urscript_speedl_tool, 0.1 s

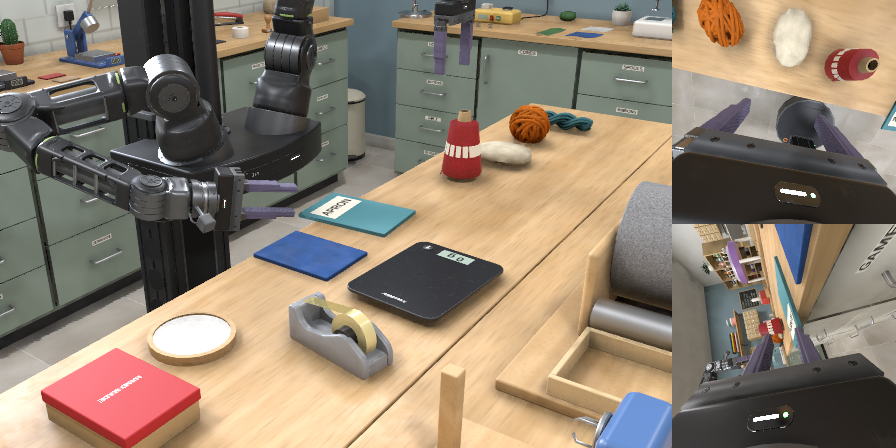R -96 550 1353, 94 15 31, -14 99 -5, 38. L 264 377 1750, 0 100 0, -59 0 -81, 110. Camera 589, 0 41 91, 100 1 0

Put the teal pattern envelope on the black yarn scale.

speedl(in_tool([-0.003, 0.101, 0.048, 0.49, -0.02, 0.02]), a=5) # right
rq_move(166) # right
speedl(in_tool([0.000, 0.000, 0.000, 0.00, 0.00, 0.00]), a=5) # left
rq_move(0) # left
